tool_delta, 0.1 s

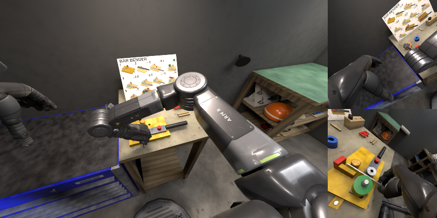R -94 463 285, 4 100 6, 95 -5 30, 0, tips 15 39 124, 23 54 126, 6 53 125, -10 40 62, -21 40 56. L -310 217 182, 1 100 1, 29 0 -96, 96, tips 15 13 123, 21 -106 124, 4 -106 125, -12 -107 121, -28 -103 103. Base. Head -17 40. Camera 518, 1 68 73, 100 -2 0

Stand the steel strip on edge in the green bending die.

R502500500t501510496i499495498m500496498r500500497l500500499 L500500500t500500500i500500500m500500500r500501500l500499499
